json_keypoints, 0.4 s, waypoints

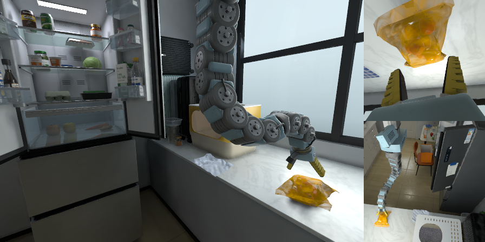R 541 -139 807, 42 -1 -91, -13 99 -8, 92. Base. Camera -316 -420 1191, 54 82 -18, 83 -55 -3
{"arm": {"points": [490.6, -137.7, 915.9, 548.3, -194.7, 811.3, 533.9, -84.1, 802.8]}, "base": [0.0, 0.0, 0.000]}

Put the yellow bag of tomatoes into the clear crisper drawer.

{"arm": {"points": [498.3, -145.9, 844.8, 555.6, -204.5, 740.9, 543.0, -93.6, 731.7]}}
